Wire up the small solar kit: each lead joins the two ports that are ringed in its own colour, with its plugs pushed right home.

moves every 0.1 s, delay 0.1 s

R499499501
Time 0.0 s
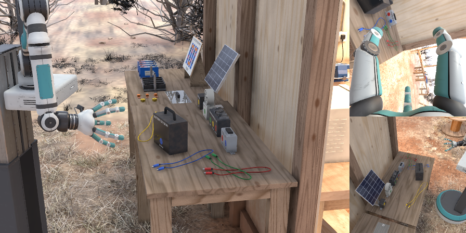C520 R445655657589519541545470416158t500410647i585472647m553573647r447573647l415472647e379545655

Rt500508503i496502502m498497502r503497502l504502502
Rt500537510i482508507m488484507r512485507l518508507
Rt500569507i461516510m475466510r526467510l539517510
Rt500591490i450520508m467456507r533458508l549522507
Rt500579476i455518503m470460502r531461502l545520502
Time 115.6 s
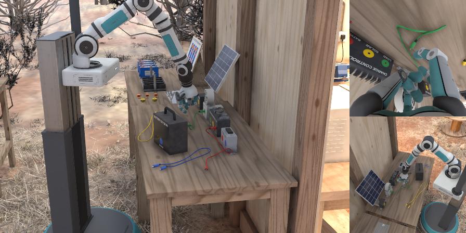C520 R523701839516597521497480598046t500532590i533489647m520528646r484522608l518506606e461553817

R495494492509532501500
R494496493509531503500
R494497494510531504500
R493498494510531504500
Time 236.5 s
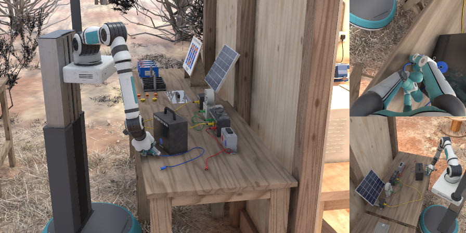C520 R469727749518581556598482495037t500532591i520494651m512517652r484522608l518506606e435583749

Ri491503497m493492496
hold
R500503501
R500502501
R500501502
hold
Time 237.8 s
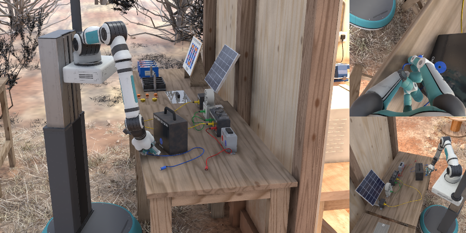C520 R469726749518581556598482494034t500532591i515494650m508513650r484522608l518506606e435582749

R499498501i495502499
R499496501m497496499
R499494501
R499493501
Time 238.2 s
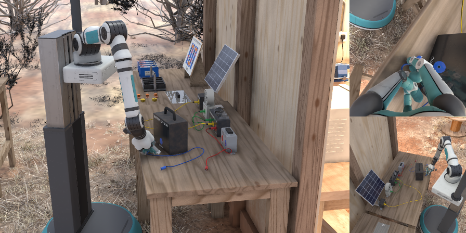C520 R469725750518581556598482494032t500532590i511494650m505512649r484522608l518506606e435581749

R499492501i497503499m499496499
R499491501i497503499
R499492501i496503499m499496499
Rm499496499
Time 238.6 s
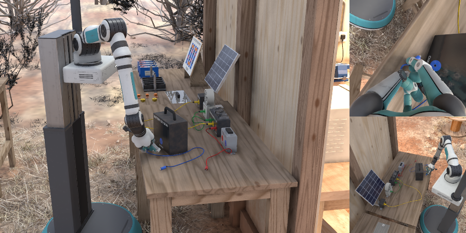C520 R469722750518581555598482494032t500532591i510494650m504512650r484522608l518506606e435578750

hold
R500499500
hold
hold
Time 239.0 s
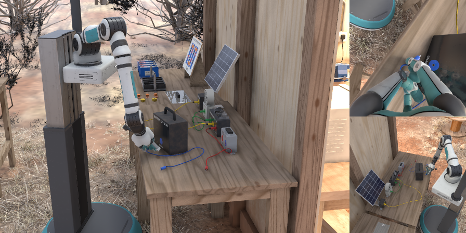C520 R469721750518581556598482494031t500532590i508494650m503512650r484522608l518506606e434578750

hold
R504497499499494490500
R508495498497488480500
R510495502496484475500
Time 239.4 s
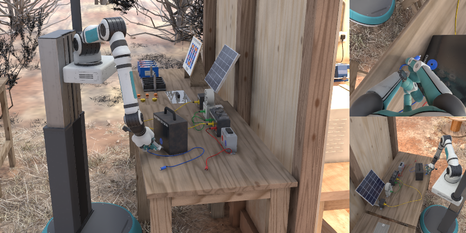C520 R470721749523580556596472501031t500532591i508494650m502512650r484522608l518506606e434578750

R509496509497482473500
R504496517498480473500
R498495523500479475500
R488494523504482482500
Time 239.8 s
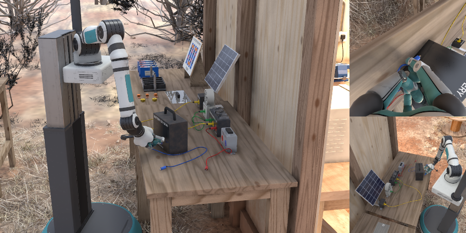C520 R474719754536570562574439526031t500532590i508494650m502512650r484522608l518506606e432580748

R478495520507487491500
R474496515509492503500
R477497513510496512500
R493498518508499514500
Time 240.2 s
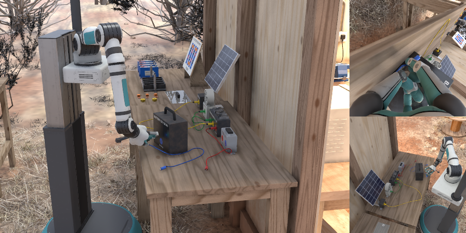C520 R465717762529560575565431531031t500532591i507494650m502512650r484522608l518506606e430583745

R506499524505501512500
R504497525502501508500
R494495521
R492495512500500501500
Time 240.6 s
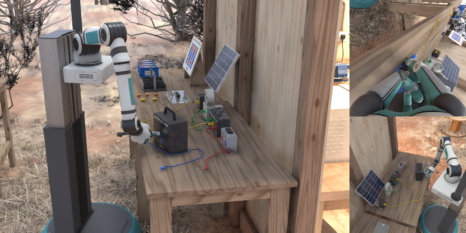C520 R465716771520559578575440526030t500532590i507495649m503510649r484522608l518506606e435583748

hold
hold
R500500501
hold
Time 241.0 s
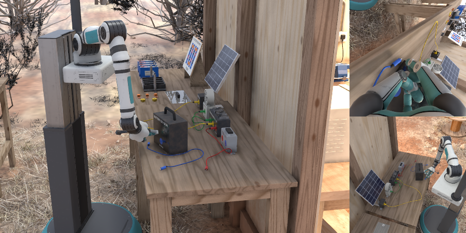C520 R463715773520559578576440526030t500532591i507496649m503509649r484522608l518506606e434581749

hold
R500497498496509500500
R502496496492519501500
R502496493489525503500
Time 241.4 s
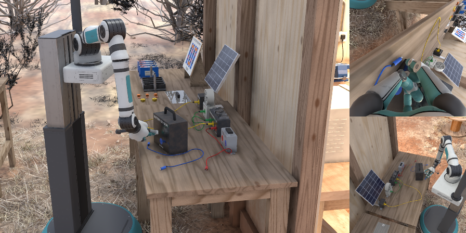C520 R464715772527562574578441521030t500532591i507496649m503509649r484522608l518506606e434580749

R503498492488528506500
R503499490489529507500
R502500490491529508500
R502500490493530508500
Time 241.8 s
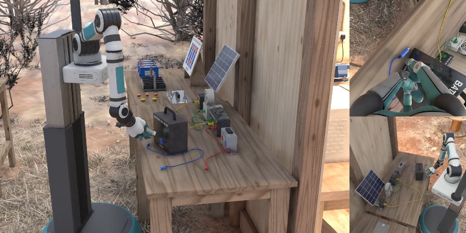C520 R466715768545574551586448499030t500532590i507496649m503509649r484522608l518506606e429569751

R503500490495530507500
R503502489498530507500
R503504487503529508500
R506507487510524507500
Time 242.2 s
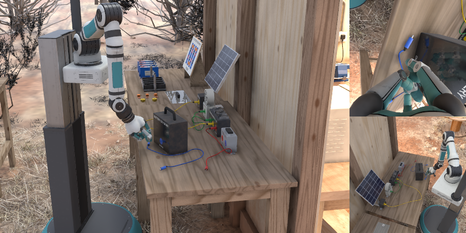C520 R467716762552583521582459459030t500532591i507496649m503509649r484522608l518506606e430563755

R509510489515517505500
R512512494516510504500
R514513498514505502500
R510513501509502501500
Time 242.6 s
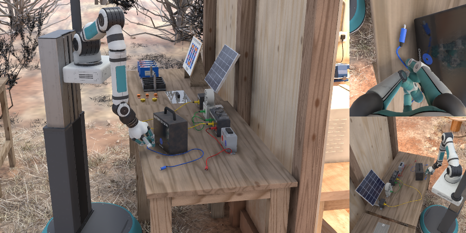C520 R472721758550582527572477435030t500532590i507496649m503509649r484522608l518506606e432568754

R504513501504500501500
R501507501501500500500
hold
Ri499501499
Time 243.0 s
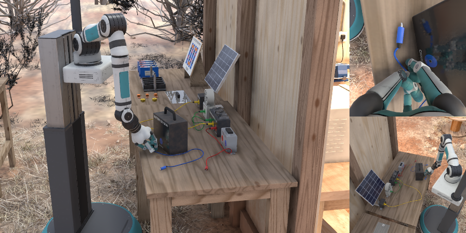C520 R474725758550581531572482433030t500532591i507496649m503509649r484522608l518506606e434574752

Ri497502499m499497499
Ri495502498m498497499
R499501501i494503497m497495498
R499503500i493503497m496495497
R496503494500498501500i493503497m496494497
R493503486500497501500m496495497
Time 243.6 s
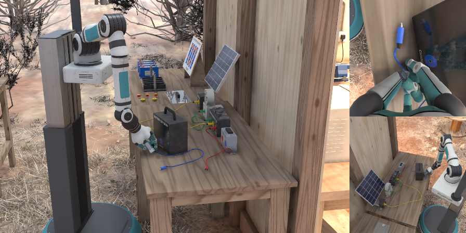C520 R474725758550581531572481433029t500532590i506496649m502509650r484522608l518506606e434574751

R490503479500497500500i490503495m494495497
R489502476499496500500i488503494
R490502476499496501500m493496496
R490503477499496501500
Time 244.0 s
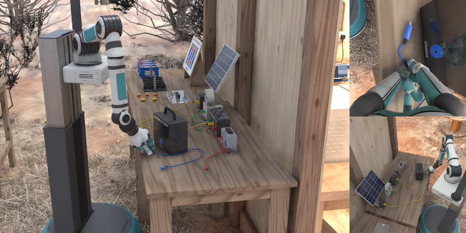C520 R471725751549580535575481437029t500532591i508496651m504508650r484522608l518506606e430576748

R491503479499497501500
R492503482499498501500
R496503489499498501500
hold
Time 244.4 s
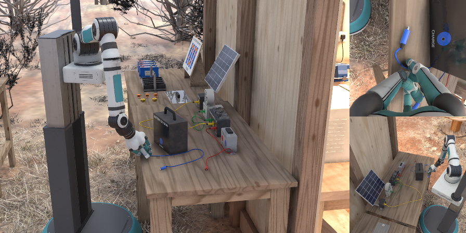C520 R468725742547580537578482440029t500532590i508496650m504508650r484522608l518506606e426578745

hold
R499503499
R499501500498500501500
R502491501493499503500
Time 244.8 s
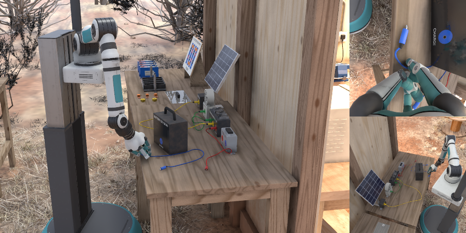C520 R467725741546580537579482441029t500532591i508496650m503508650r484522608l518506606e425578745

R505481503486498506500
R505477503479495509500
R503479502475491511500
R500482503476486511500
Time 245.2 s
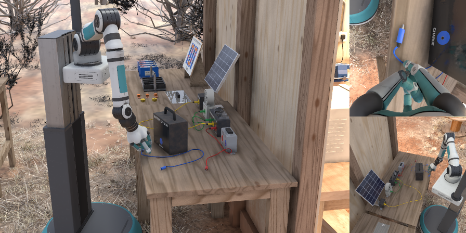C520 R469721741541587527581479446029t500532590i500496647m497508647r484522608l518506606e429566753

R498485505482481509500
R496491506493479505500
R495498506504479501500
R493504507513478499500
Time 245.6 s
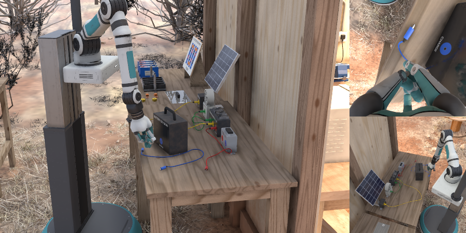C520 R468714743524597507595478478029t500532591i500495647m497508647r484522608l518506606e434556763

R493506509519477500500
R492506509522479502500
R491505508522482503500
R491504505518486503500
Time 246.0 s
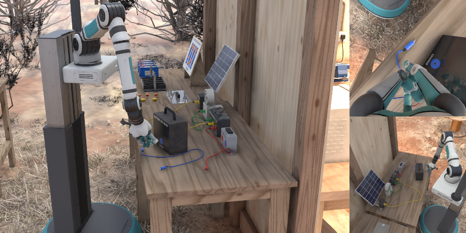C520 R466716747517591537598480504029t500532590i500495647m497508647r484522608l518506606e433565756

R493504502513490503500
R495503501508494502500
hold
hold
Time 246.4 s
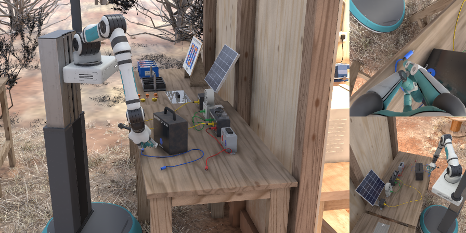C520 R462718748505582557597483516029t500532590i500495647m497508647r484522608l518506606e434575751

Ri502503500m506500501
R499499501i509502502m511502502
Rm511503502
Ri509500502m509504501
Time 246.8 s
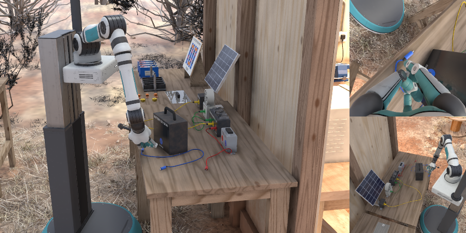C520 R462718748505581558597483516029t500532591i503496648m500509648r484522608l518506606e434576751

Ri508499501m507505501
Ri508498501m506506501
Ri508498501m505507500
Ri508498501m505507500
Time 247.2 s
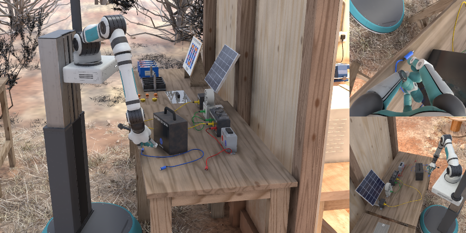C520 R462718748505582558597483516035t500532590i513496650m510514649r484522608l518506606e434576751

Ri508498500m505507500
Ri508497500m505507499
Ri508497500m505507499
Ri508497499m505507499
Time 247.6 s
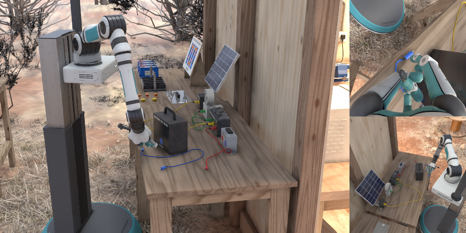C520 R462718748505582558597483516040t500532591i520494650m515521649r484522608l518506606e434575751

R501499500i508497499m504505498
R508501495498500499500i508498499
R514502491496500497500i506498498m501501499
R507499496498499498500i503499498
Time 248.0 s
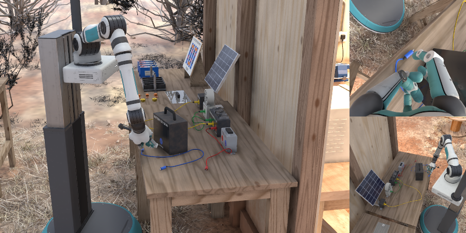C520 R464718747505582557597482517046t500532590i530490649m520528647r484522608l518506606e435576751

R496496505502499500500i501500498
R490495509503500501500
R489496509503500501500
R493497506
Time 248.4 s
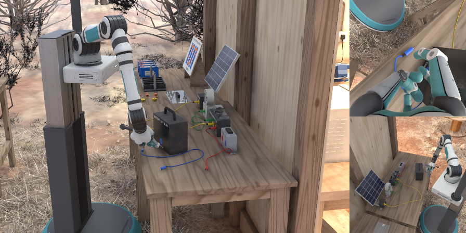C520 R464717748505582557597481517047t500532591i533489647m520528647r484522608l518506606e435576751

hold
hold
hold
hold
hold
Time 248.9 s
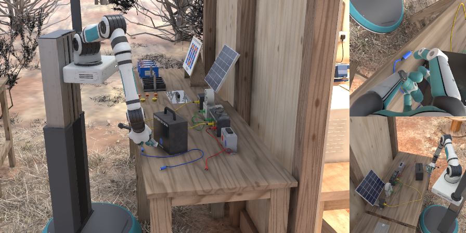C520 R463717749505581559597482517047t500532590i533489647m520528647r484522608l518506606e434575751

hold
R498507498500496500500
R498515496499491500500
R499518497499491500500
R499517498500493500500
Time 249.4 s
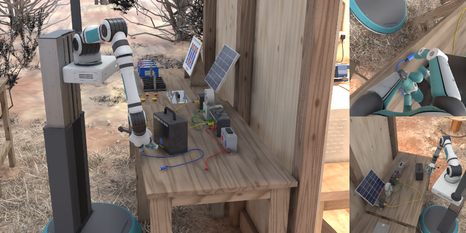C520 R462721748500581558595482525047t500532591i533490647m520528647r484522608l518506606e435579750

R499514499500496500500
R499510500500498500500
hold
hold
